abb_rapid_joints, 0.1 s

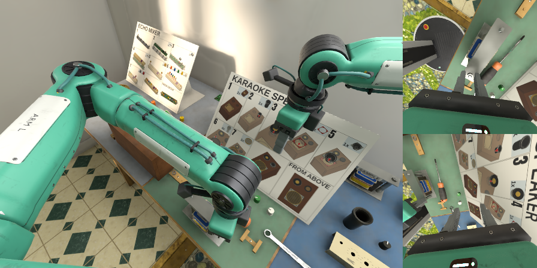R joints 115 45 -107 123 -75 82 23, 465 -176 224, 0 -1 -100, 78 -63 0, 50. L joints 89 8 -100 129 82 -83 13, 300 -37 90, 0 0 -100, 95 -31 0, 21. Torso joints 582. Base. Camera 134 5 592, 68 5 -73, 8 -100 0
T_ROB_R: MoveAbsJ [114.6,45.4,-106.5,122.7,-75.0,82.5,22.9], vmax, fine, tool0;
T_ROB_R: g_MoveTo 49.6;
T_ROB_L: MoveAbsJ [88.7,8.3,-100.2,128.7,82.4,-82.9,13.0], vmax, fine, tool0;
T_ROB_L: g_MoveTo 21.2;
Set_torso [581.6];
Set_base [0.0,0.0,0.0];

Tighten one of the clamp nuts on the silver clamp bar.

T_ROB_L: MoveAbsJ [88.2,8.4,-99.9,128.6,82.3,-83.3,19.9], vmax, fine, tool0;
T_ROB_L: g_MoveTo 0.2;
